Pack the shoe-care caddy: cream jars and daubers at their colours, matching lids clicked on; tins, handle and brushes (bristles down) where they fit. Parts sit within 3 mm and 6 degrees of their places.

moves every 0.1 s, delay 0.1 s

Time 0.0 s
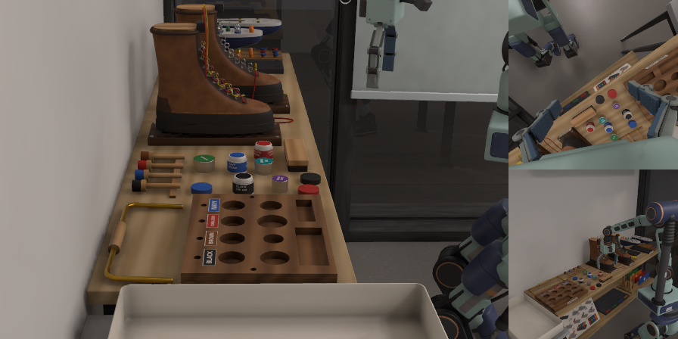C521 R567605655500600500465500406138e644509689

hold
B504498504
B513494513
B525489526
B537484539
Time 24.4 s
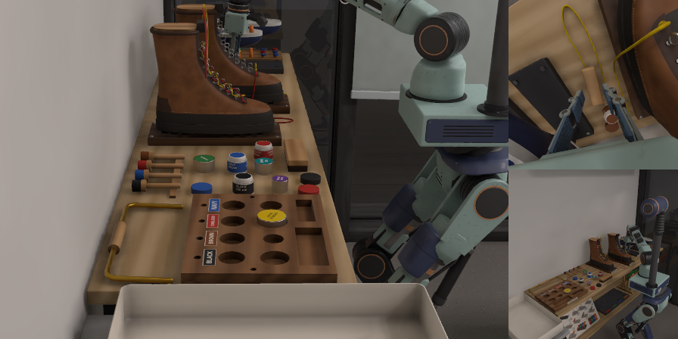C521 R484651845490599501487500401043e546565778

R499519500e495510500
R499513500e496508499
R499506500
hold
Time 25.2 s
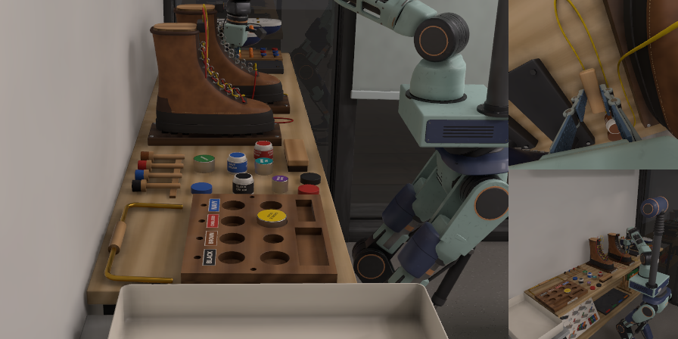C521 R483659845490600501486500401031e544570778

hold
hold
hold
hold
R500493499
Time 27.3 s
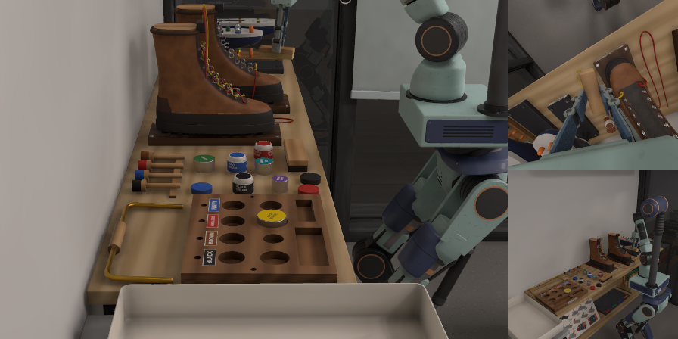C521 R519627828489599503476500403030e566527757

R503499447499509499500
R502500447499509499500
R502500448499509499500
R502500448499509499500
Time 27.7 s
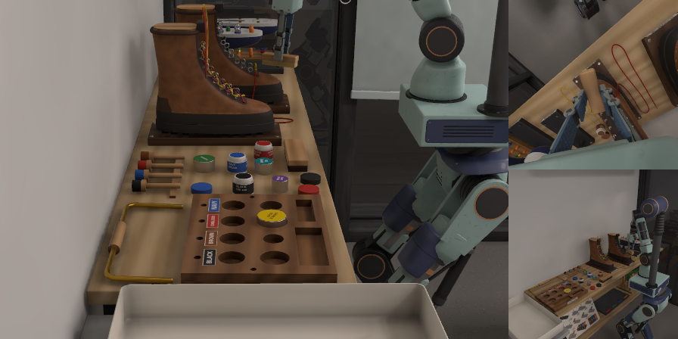C521 R520627805490599504463500407030e574518742

R502500448500509500500
R501500448500509500500
R502499448499509499500
R502500449499509499500
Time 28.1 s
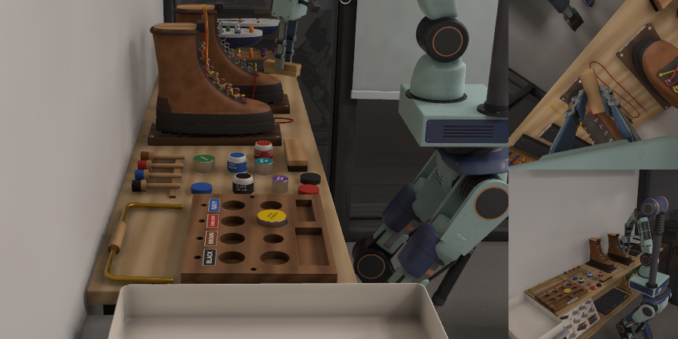C521 R521627782491599506450501413030e585512732

R501500448499509500500
R502500448499509500500
R502500448499509500500
R502500447499510500500
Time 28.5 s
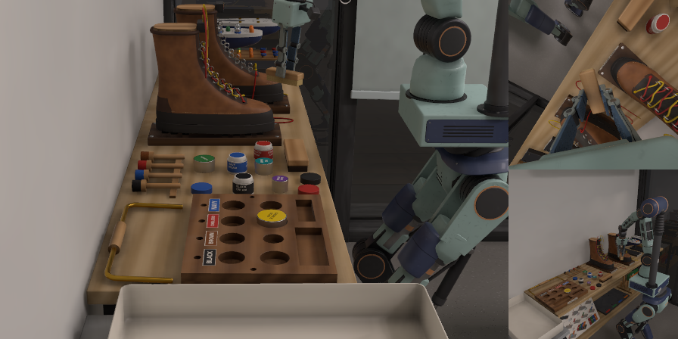C521 R522627759492599507439500421030e595509727

R502499448499510499500
R502500449499509499500
R501500448500509500500
R502500447500509500500
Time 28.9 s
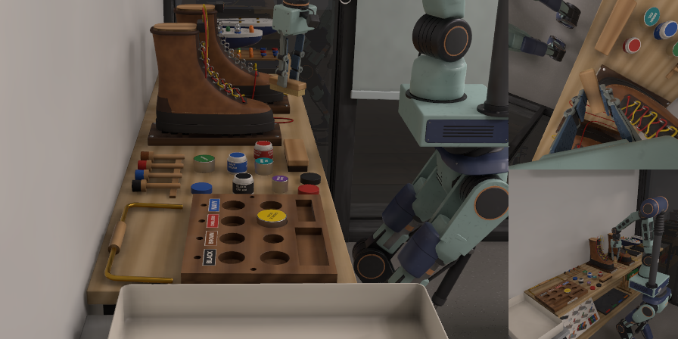C521 R523627736494599508428501430030e600508726

R502499447499510500500
R501500448499510500500
R502500449499509500500
R502500447499509500500e494502482
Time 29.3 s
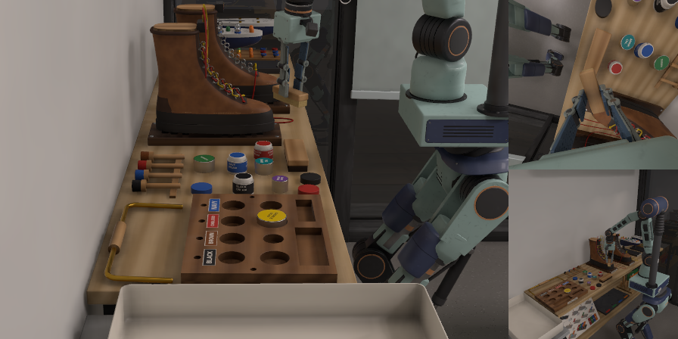C521 R524627713495599509419501441030e600508722

R502500447499509500500
R502500448499509500500
R501500447499509500500
R502500448500509500500
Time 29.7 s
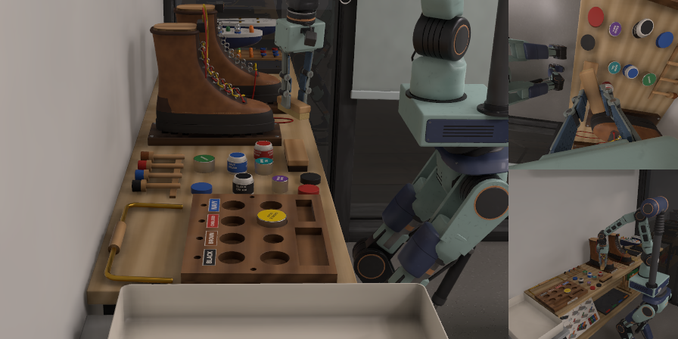C521 R524626689496599510412501453030e596510713

R502500449500509500500
R502499448499509500500
R501500448499509500500
R501500448499509500500
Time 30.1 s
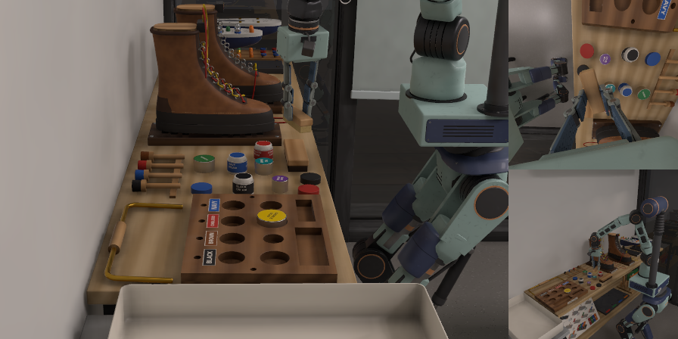C521 R525626666497599511406501466030e592513702

R502500448499509501500
R502500447499509501500
R502502448500509500500
R501505450500509500500
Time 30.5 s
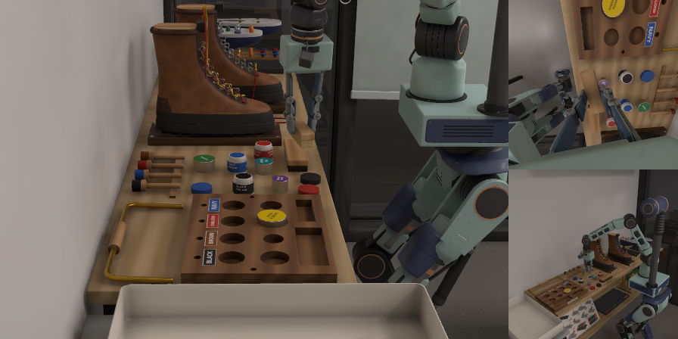C521 R526626643498599511402501480030e589520689

R502509450499508500500
R502516451499508500500
R501524455499508500500
R500532465499506501500
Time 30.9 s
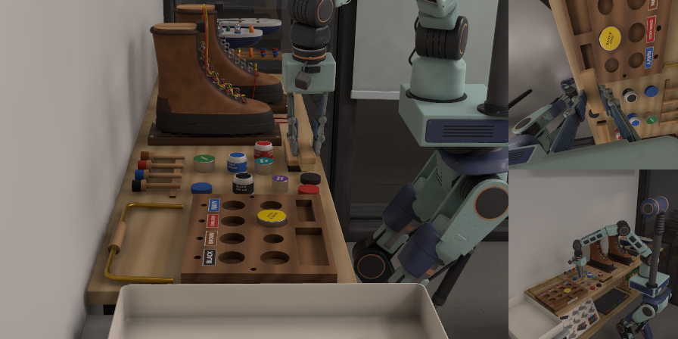C521 R527632621500599511400501493030e584530674

R501536476499504501500
R501530487
R500523495
R499514500
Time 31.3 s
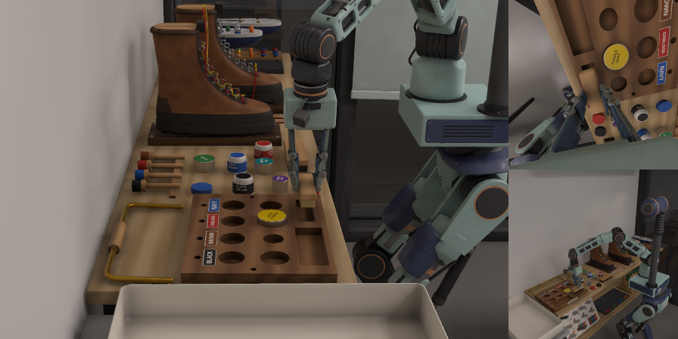C521 R527646612500599511400500498030e581541665

R499507501
R500503500
hold
hold
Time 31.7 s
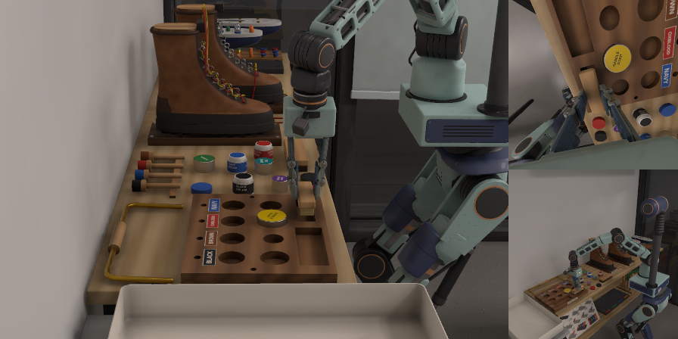C521 R527649612500599511400500498030e581543664

hold
R500501501
R500503500
R501504499
R501505499
R501505499
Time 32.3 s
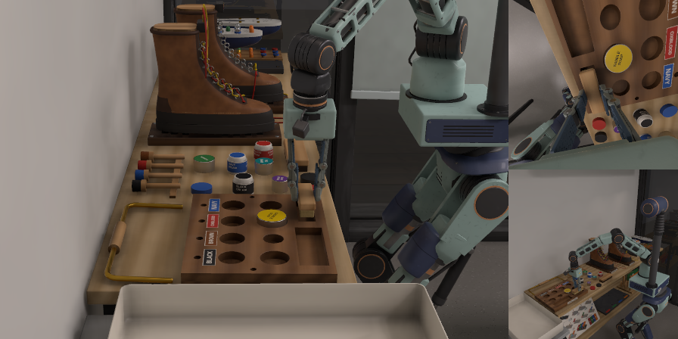C521 R527650612500599511400500498030e581543663

R500505500
R500505500
R500505500
R500505500
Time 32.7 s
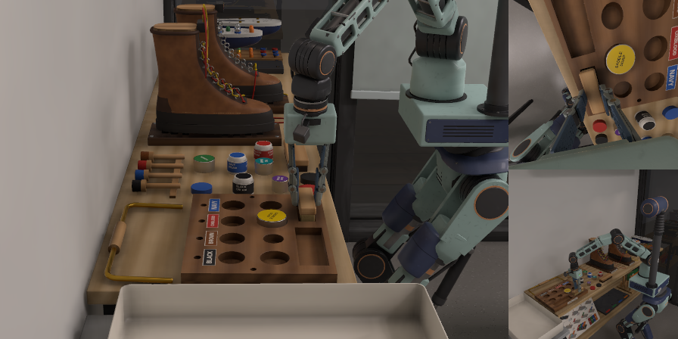C521 R527653612500599511400500498030e580544663

R500505500
R500505500
R500505500
R500504500
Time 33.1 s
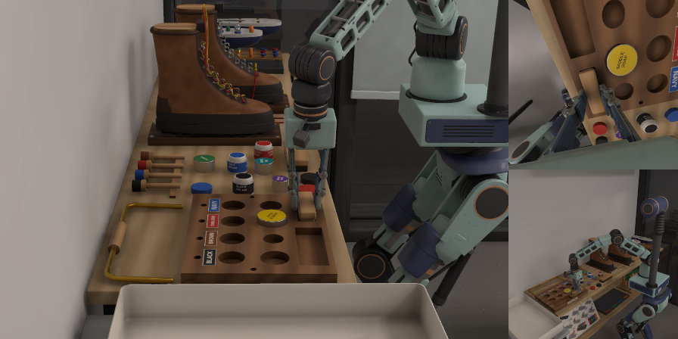C521 R527655612500599511400500498030e580545662

hold
hold
R500501500500500500510
R500499500
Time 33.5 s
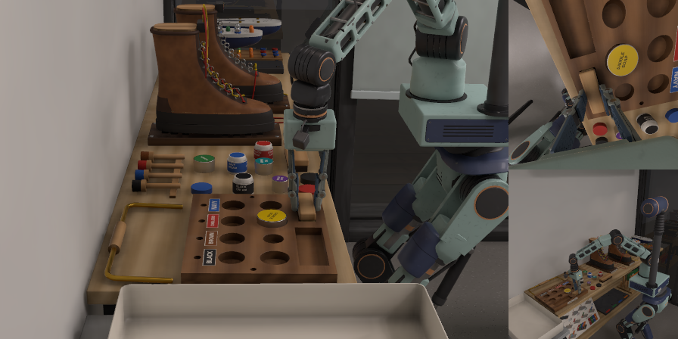C521 R527655612500599511400501498030e580545662

R500493500
R500485501
R500473504
R499463509500499500500
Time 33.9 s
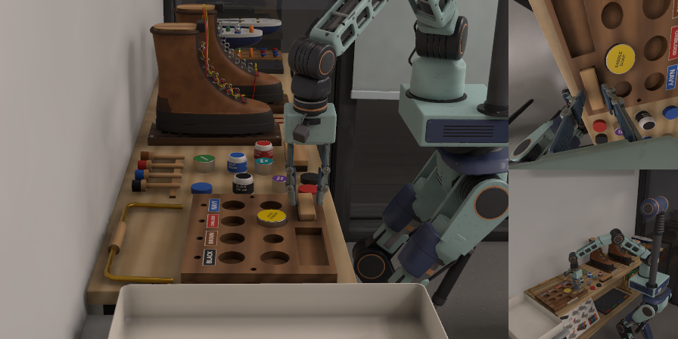C521 R527651612500599511400501498041e580544663

R499461523501497501500
R499468537501496501517
R499476546501495500500
R498485550501495500500
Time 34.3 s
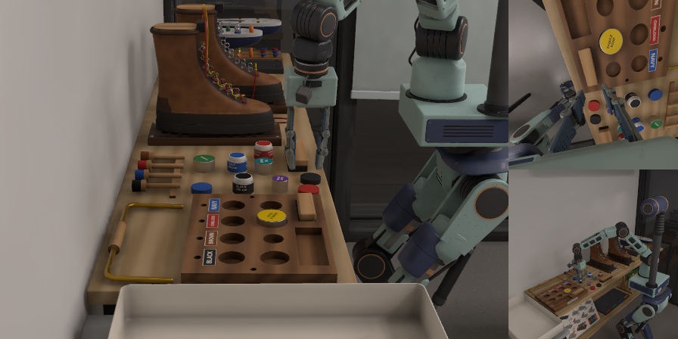C521 R527635624498599511400499493044e584533672

R497493552502494501500
R497496553502494501500
R498498552502494501500
R498499552502494501500
